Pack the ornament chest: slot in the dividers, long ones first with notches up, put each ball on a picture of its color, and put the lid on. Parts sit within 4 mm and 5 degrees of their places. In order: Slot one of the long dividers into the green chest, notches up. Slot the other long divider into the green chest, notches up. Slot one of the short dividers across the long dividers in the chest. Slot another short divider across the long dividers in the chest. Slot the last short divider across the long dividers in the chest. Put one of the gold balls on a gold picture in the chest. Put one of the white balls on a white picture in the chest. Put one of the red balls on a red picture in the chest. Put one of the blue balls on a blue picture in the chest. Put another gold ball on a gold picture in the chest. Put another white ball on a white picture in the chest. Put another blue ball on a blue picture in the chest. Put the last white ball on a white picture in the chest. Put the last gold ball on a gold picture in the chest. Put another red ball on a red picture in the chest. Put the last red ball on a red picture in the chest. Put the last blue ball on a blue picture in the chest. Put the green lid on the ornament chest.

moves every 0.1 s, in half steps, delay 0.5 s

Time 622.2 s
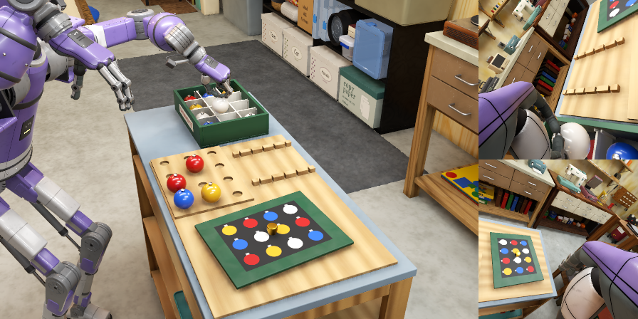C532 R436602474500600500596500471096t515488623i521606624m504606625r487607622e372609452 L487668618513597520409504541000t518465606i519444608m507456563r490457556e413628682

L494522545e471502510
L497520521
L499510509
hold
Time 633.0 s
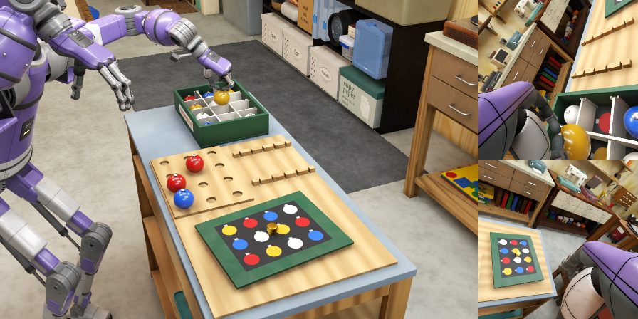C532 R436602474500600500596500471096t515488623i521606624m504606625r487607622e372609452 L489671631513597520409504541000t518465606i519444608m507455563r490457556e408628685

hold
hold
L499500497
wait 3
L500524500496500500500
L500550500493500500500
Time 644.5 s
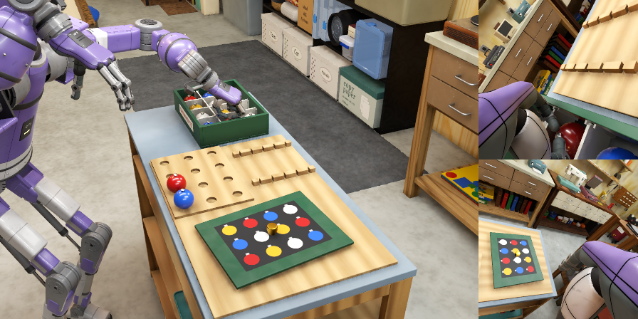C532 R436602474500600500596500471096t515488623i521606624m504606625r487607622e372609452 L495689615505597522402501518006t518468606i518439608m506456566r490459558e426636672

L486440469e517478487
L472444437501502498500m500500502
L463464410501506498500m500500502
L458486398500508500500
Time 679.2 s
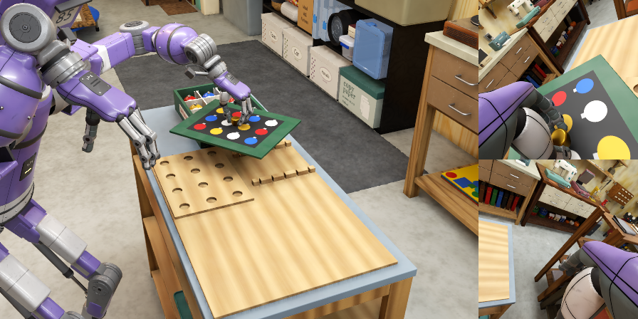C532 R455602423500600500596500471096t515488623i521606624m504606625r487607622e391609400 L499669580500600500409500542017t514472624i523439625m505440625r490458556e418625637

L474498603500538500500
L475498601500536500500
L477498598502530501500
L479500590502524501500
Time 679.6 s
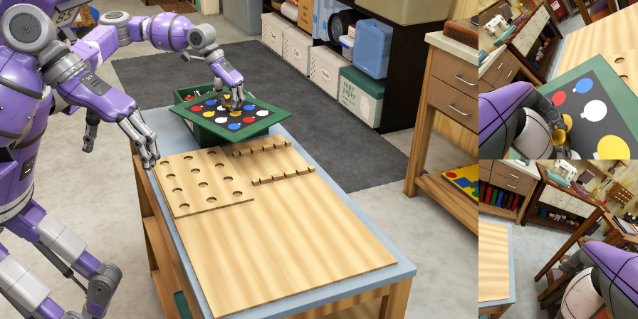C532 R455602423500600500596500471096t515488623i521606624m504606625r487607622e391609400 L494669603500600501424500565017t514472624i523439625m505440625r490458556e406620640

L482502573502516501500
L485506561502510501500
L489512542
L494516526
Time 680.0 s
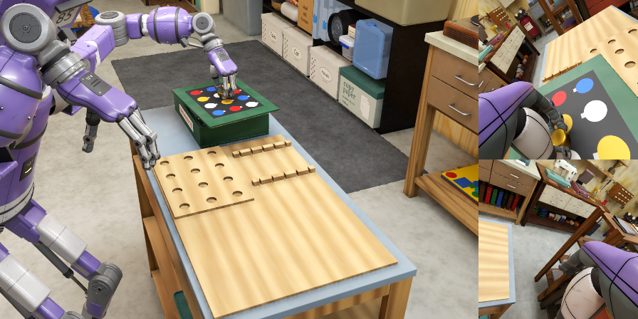C532 R455602423500600500596500471096t515488623i521606624m504606625r487607622e391609400 L488669625501600500442500581017t514472624i523439625m505440625r490458556e404621641

L496510511
L498502503
hold
Lm500508497r500499500
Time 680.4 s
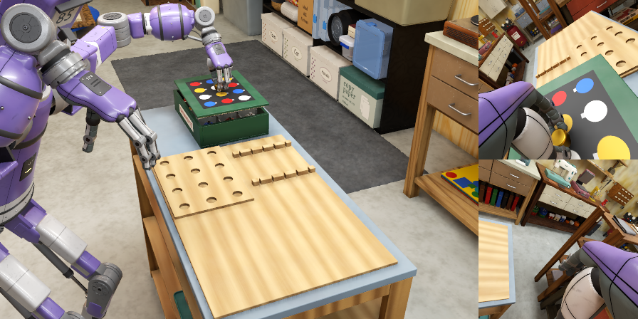C532 R455602423500600500596500471096t515488623i521606624m504606625r487607622e391609400 L485670638500600500449500586017t514472624i523439625m505440625r490458556e406622640

hold
L501500498501500498500
L504502498499498497500
L505504496497496493500
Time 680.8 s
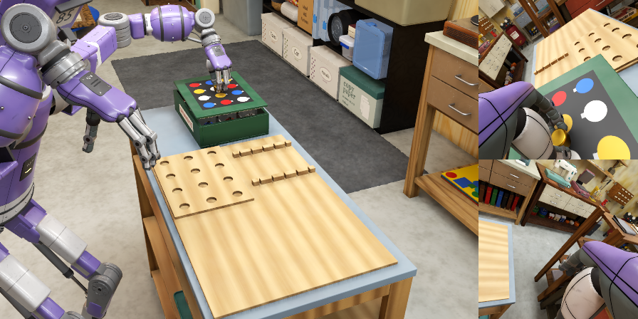C532 R455602423500600500596500471096t515488623i521606624m504606625r487607622e391609400 L485672640500600501449500586017t514472624i523439625m505440625r490458556e406622640

L504504498498496492500
L504506498500496493500
L505504496499498495500
hold
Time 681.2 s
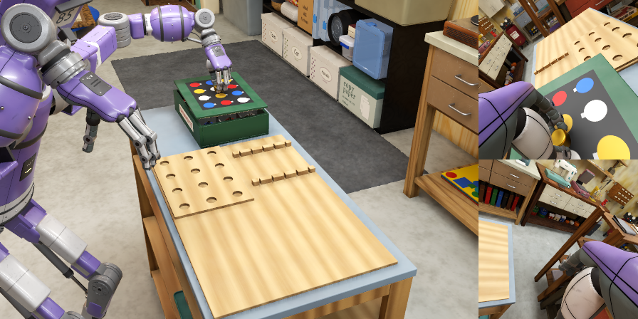C532 R455602423500600500596500471096t515488623i521606624m504606625r487607622e391609400 L485673640501600501448500586017t514472624i523439625m506440625r490457556e406622641

hold
hold
L497500501501498498500
L495502501499498497500
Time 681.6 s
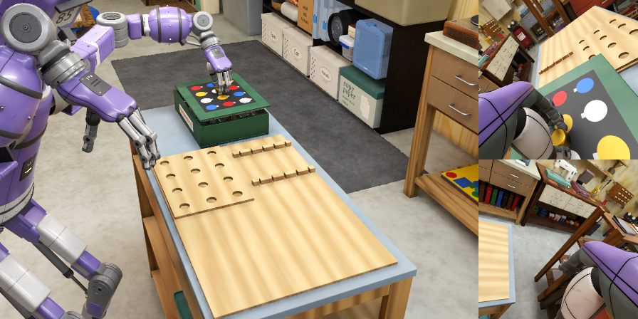C532 R455602423500600500596500471096t515488623i521606624m504606625r487607622e391609400 L487674639506600499446504584017t514472624i523439625m506440625r490457556e404622641

L492502502
L492500502
L492502502
L493502503501500503500t503479494m500509496
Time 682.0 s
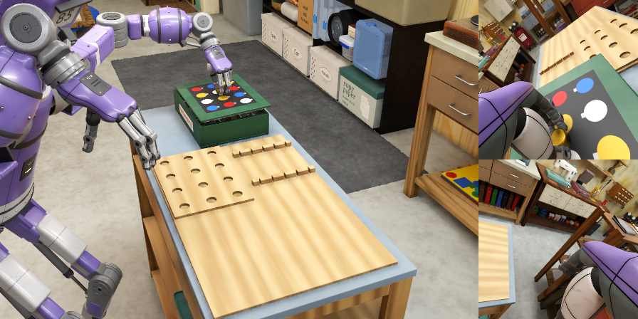C532 R456602423500600500596500471096t515488623i521606624m504606625r487607622e391609400 L487674639507600499446504584017t514472624i523439625m506440625r490457556e403622641

L496504502502500504500
L500504500502500504500
L501508498501500505500
L503510499500500507500
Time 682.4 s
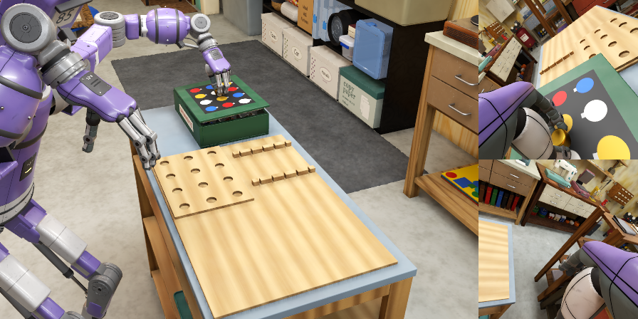C532 R455602423500600500596500471096t515488623i521606624m504606625r487607622e391609400 L485675639508600499446505584017t514472624i523439625m506440625r490457556e402621641

L503510499501500505500
L501506498502500504500
hold
hold
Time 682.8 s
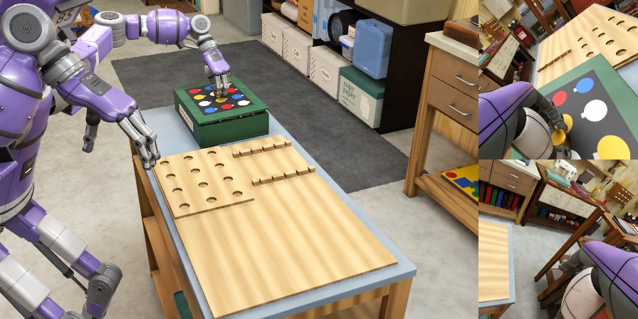C532 R455602423500600500596500471096t515488623i521606624m504606625r487607622e391609400 L484677640505600500445502584017t514472624i524439625m506440625r490457556e403621641

L500502500
hold
L500504500t502485495i499508497m500507497
L500502500t501495499i500503499m500502499
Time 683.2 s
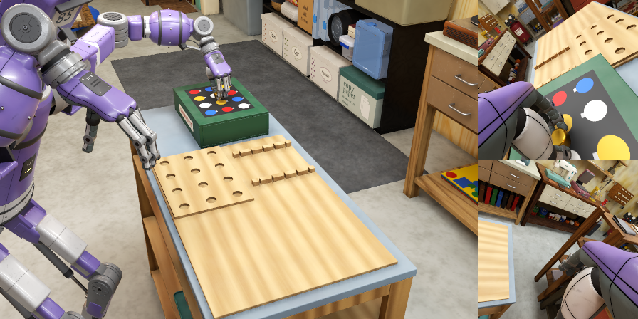C532 R455602423500600500596500471096t515488623i521606624m504606625r487607622e391609400 L485678639501600501445500584017t514472624i524439625m506440625r490457556e404622641

Lt500501500i500499500m500499500
L500500500t500501500i500499500m500499500
Lt500502500i499498500m500498500
L500498500t500502500i500498500m500498500
Lt500505500i500494500m500493500r500501502
Lt500506500i500492500m500490500r500501505
Lt500503500r500503506
Lr500502507
L500490500t501502500i500496500m500497500
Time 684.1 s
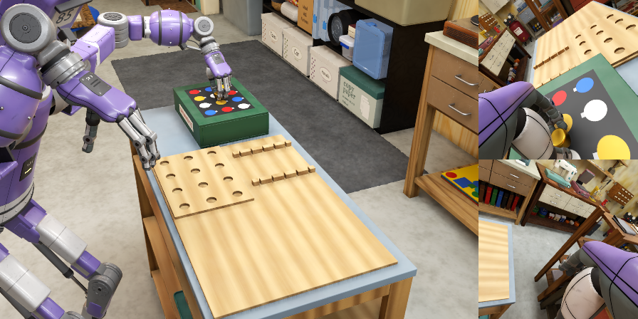C532 R455602423500600500596500471096t515488623i521606624m504606625r487607622e391609400 L485678639501600501445500584023t514475624i524436625m506437626r490457556e405622641

L500468500t501508500i500491500m500492500r500500503
L496446495t500513500i500487500m500487500
L488428488t500514500i500486500m500486500r500500501
L474428473i500491500e467492504
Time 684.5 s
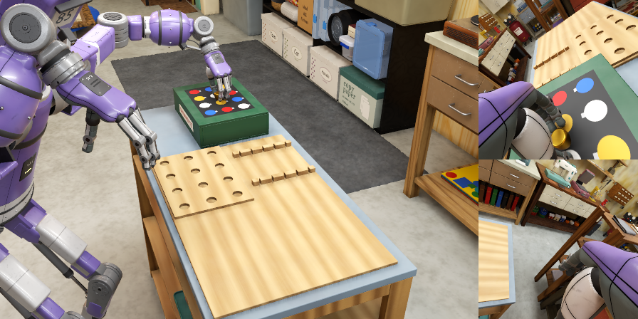C532 R455602423500600500596500471096t515488623i521606624m504606625r487607622e391609400 L485678639501600501445500584036t514479624i524428625m506428626r490460562e405622641

L454440452e446490505
L440460436
L432476430
L431484429
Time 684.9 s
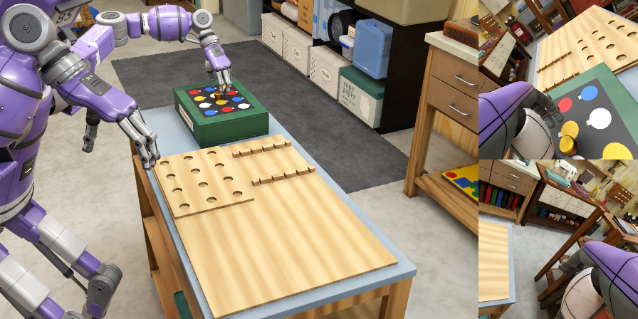C532 R455602423500600500596500471096t515488623i521606624m504606625r487607622e391609400 L484668638501600501445500584061t515491625i524415625m506415626r490460565e403620641

L432488430
L442492437
L448492446
L460494458
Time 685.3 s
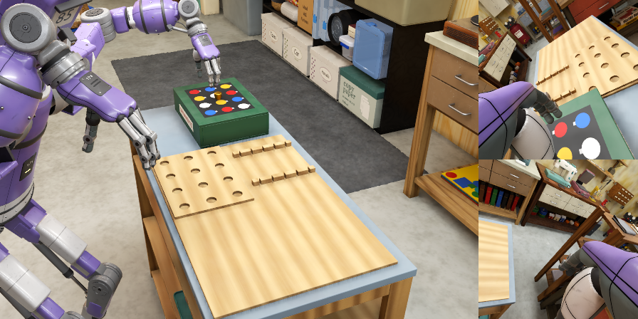C532 R455602423500600500596500471096t515488623i521606624m504606625r487607622e391609400 L473659627502600502445499584070t515496624i524411625m506411626r490460566e389618641

L470496468
L482498480
hold
L498500499
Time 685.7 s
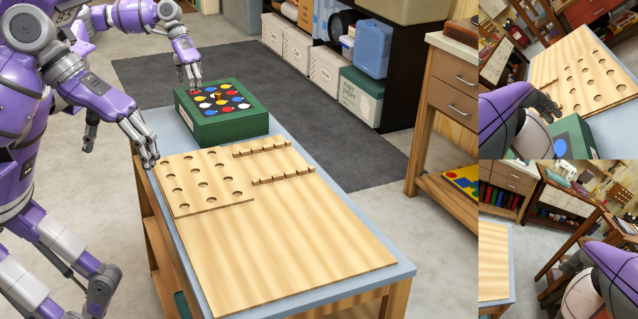C532 R455602423500600500596500471096t515488623i521606624m504606625r487607622e391609400 L460657613502600502445499584070t515496624i524411625m506411626r490460566e376615640

hold
hold
hold
hold
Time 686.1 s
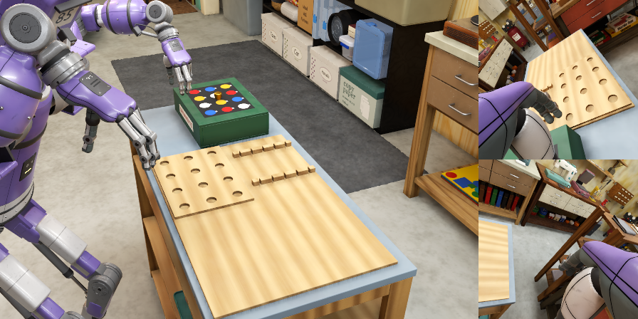C532 R455602423500600500596500471096t515488623i521606624m504606625r487607622e391609400 L455656609502600501445500584070t515496624i524411625m506411626r490460566e372614639

hold
hold
hold
hold
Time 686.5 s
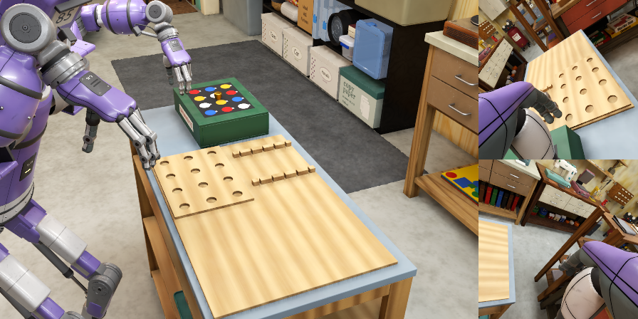C532 R455602423500600500596500471096t515488623i521606624m504606625r487607622e391609400 L455656609501600501445500584070t515496624i524411625m506411626r490460566e372614639

hold
hold
hold
hold
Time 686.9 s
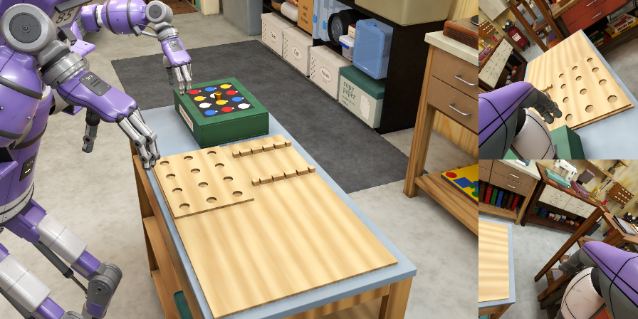C532 R455602423500600500596500471096t515488623i521606624m504606625r487607622e391609400 L455656609501600501445500584070t515496624i524411625m506411626r490460566e372614639

done
